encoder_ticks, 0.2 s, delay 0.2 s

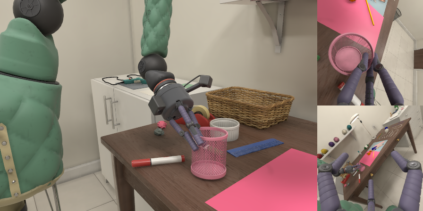R joints 25 5 31 129 96 66 11, 427 -89 317, 56 83 -9, 82 -56 -10, 102. L joints 60 18 32 122 127 49 51, 382 410 87, 80 -3 -60, 54 -41 74, 11. Torso joints 228. Camera 773 74 321, -82 50 -27, 53 85 -4
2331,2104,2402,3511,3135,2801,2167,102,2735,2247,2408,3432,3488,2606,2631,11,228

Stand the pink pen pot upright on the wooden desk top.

2331,2105,2402,3510,3135,2801,2167,102,2735,2247,2408,3433,3488,2606,2631,46,228
